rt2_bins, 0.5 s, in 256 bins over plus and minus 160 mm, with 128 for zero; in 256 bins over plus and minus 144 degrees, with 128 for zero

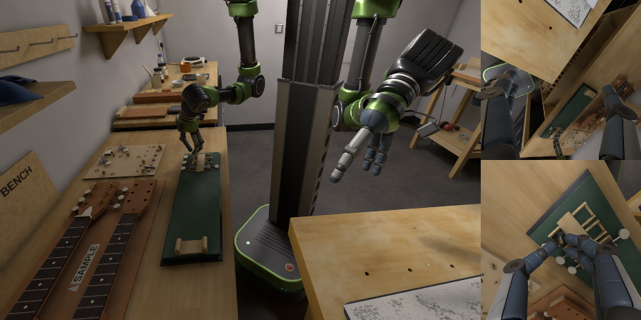R 333 -279 65, -4 3 -100, -4 100 3, 12, tips 0 -15 145, 12 14 147, -12 14 147. L 441 323 273, 27 -9 -96, 91 -31 29, 126, tips 0 75 145, 12 -74 147, -12 -74 147. Base. Camera 880 360 557, -67 -49 -56, -58 81 -2

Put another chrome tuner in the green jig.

0 153 57 146 129 128 124 230 128 128 128 128 128 128 128 128 128 128 128 128 128 128 128 0 128 128 128 128 128 128 128 128 128 128 128 128
